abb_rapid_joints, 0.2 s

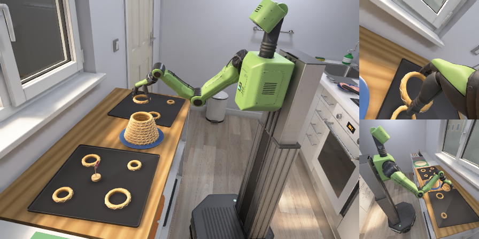R joints 31 21 98 -97 27, 593 -340 130, 0 -3 -100, 83 -55 2, 95, tips 15 -9 124, 21 101 125, 4 101 125, -13 96 122. Torso joints 721. Base. Camera 541 1006 758, -12 -86 -49, -99 10 7
MoveAbsJ [31.3,21.0,98.0,-97.0,27.3], vmax, fine, tool0;
g_MoveTo 94.7;
Set_thumb [14.9,-8.6,124.1];
Set_index [21.0,101.5,125.3];
Set_middle [3.8,100.8,125.4];
Set_ring [-12.9,96.2,121.7];
Set_torso [720.7];
Set_base [0.0,0.0,0.0];

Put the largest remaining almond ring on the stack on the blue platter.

MoveAbsJ [31.7,16.3,102.7,-99.9,20.7], vmax, fine, tool0;
g_MoveTo 80.0;
Set_thumb [14.6,5.2,127.0];
Set_index [20.8,93.3,127.2];
Set_middle [3.9,96.6,126.0];
Set_ring [-12.9,94.7,121.8];
